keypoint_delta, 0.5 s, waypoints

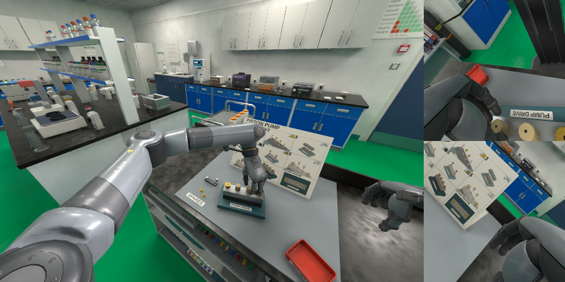R 444 362 223, 0 100 0, 40 0 92, 57, tips 17 10 124, 27 83 125, 6 84 125, -16 84 121. L 155 465 399, -1 100 8, -37 -8 92, 27, tips 17 -25 124, 25 -68 125, 6 -68 124, -13 -40 66. Base. Camera 587, 0 52 85, 100 0 0

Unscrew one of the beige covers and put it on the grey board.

R499501499501500501501499501t500500500i500500500m500500500r500500500 L490505504555499486481499512t499499500i499509500m500508500r500500500 B500500500
